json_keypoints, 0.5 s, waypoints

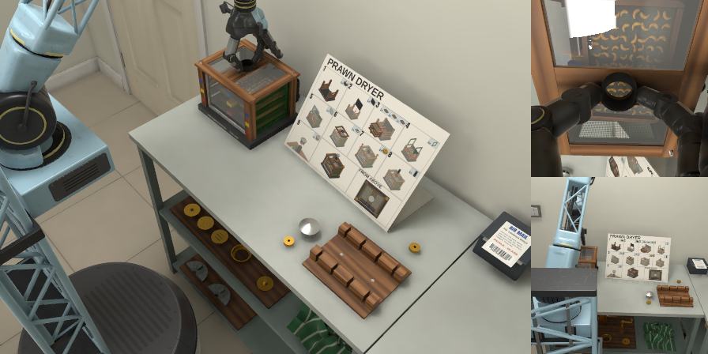R 701 -1 203, 0 0 -100, 100 -6 0, 35, tips 0 -31 175, 30 105 172, 0 27 177, -30 101 174. Camera -138 -921 1066, 47 48 -74, 71 -71 0
{"arm": {"points": [701.3, -1.4, 322.5, 674.0, 0.5, 202.5, 728.8, -2.9, 202.5], "thumb": [0.0, -30.9, 174.7], "index": [30.3, 105.1, 172.1], "middle": [0.0, 27.2, 176.8], "ring": [-30.3, 101.3, 174.4]}}

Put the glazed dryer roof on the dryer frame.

{"arm": {"points": [701.5, -1.4, 322.3, 673.2, 0.6, 202.3, 729.9, -2.9, 202.4], "thumb": [0.0, -31.9, 174.7], "index": [30.3, 106.2, 172.1], "middle": [0.0, 28.3, 176.8], "ring": [-30.3, 102.3, 174.4]}}
